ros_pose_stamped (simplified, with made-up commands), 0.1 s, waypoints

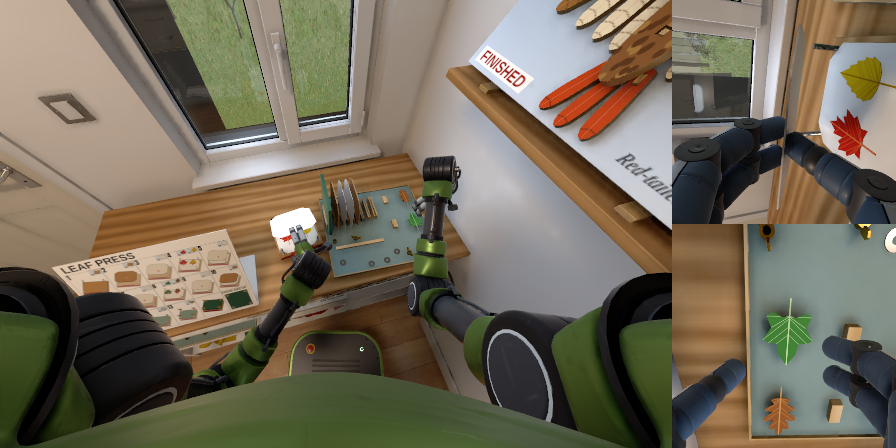R 581 -331 921, 2 7 -100, -35 93 6, 54, tips 0 -36 145, 12 35 147, -12 35 146. L 467 136 941, 88 37 -30, -27 -12 -95, 0, tips 0 8 144, 12 -6 146, -12 -6 146. Base. Head 1 59. Camera 101 0 1598, 52 1 -85, 1 -100 0
right_pose: {position: {x: 0.5811, y: -0.3311, z: 0.9207}, orientation: {x: -0.180, y: 0.983, z: 0.032, w: 0.017}}
right_gripper: {position: 0.0543}
right_thumb: {thumb_x: 0.0000, thumb_y: -0.0363, thumb_z: 0.1453}
right_index: {index_x: 0.0115, index_y: 0.0350, index_z: 0.1466}
right_middle: {middle_x: -0.0115, middle_y: 0.0351, middle_z: 0.1464}
left_pose: {position: {x: 0.4666, y: 0.1359, z: 0.9414}, orientation: {x: -0.672, y: 0.444, z: -0.328, w: 0.493}}
left_gripper: {position: 0.0000}
left_thumb: {thumb_x: 0.0000, thumb_y: 0.0079, thumb_z: 0.1444}
left_index: {index_x: 0.0115, index_y: -0.0058, index_z: 0.1458}
left_middle: {middle_x: -0.0115, middle_y: -0.0056, middle_z: 0.1462}
base: {forward: 0.0000, left: 0.0000, turn_left: 0.000}
head: {pan: 0.009, tilt: 1.022}

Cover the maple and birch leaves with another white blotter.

right_pose: {position: {x: 0.5813, y: -0.3315, z: 0.9202}, orientation: {x: -0.181, y: 0.983, z: 0.031, w: 0.017}}
right_gripper: {position: 0.0540}
right_thumb: {thumb_x: 0.0000, thumb_y: -0.0360, thumb_z: 0.1453}
right_index: {index_x: 0.0115, index_y: 0.0353, index_z: 0.1467}
right_middle: {middle_x: -0.0115, middle_y: 0.0354, middle_z: 0.1464}
left_pose: {position: {x: 0.4686, y: 0.1367, z: 0.9311}, orientation: {x: -0.675, y: 0.444, z: -0.327, w: 0.490}}
left_thumb: {thumb_x: 0.0000, thumb_y: -0.0002, thumb_z: 0.1410}
left_index: {index_x: 0.0115, index_y: 0.0007, index_z: 0.1428}
left_middle: {middle_x: -0.0115, middle_y: 0.0016, middle_z: 0.1431}
head: {pan: 0.020, tilt: 1.021}
